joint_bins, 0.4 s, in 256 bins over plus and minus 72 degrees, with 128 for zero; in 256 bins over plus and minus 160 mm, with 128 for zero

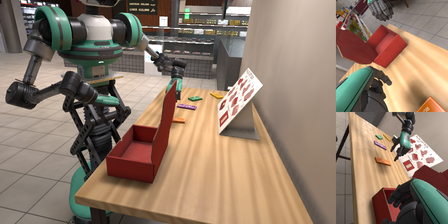R joints 10 33 -2 111 79 -88 -59, 402 -178 132, 5 19 -98, 16 97 19, 31, tips 15 24 124, 21 70 126, 4 70 125, -13 71 122, -27 72 109. L joints 16 50 -23 118 68 -68 -36, 413 170 108, 8 4 -100, -37 93 0, 50, tips 15 -2 124, 15 -91 125, 6 -43 74, -10 -40 66, -21 -39 60. Torso joints 302. Base. Camera 1034 -599 487, -59 71 -39, 76 65 4

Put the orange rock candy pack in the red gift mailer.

127 128 130 128 129 128 128 81 128 128 128 128 128 128 128 128 128 128 128 128 128 128 128 112 135 139 127 129 138 139 123 128 125 128 128 128 128 128 128 128 128 127 128 128 128 128 128 128 128 128
